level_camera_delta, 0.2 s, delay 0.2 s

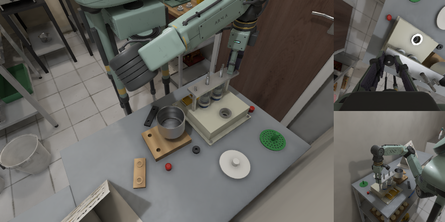R 211 420 523, 1 100 0, -48 0 -88, 25. Base. Camera 609, -4 78 62, 100 6 0

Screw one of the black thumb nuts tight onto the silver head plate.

R498500500501540501475 B500500500
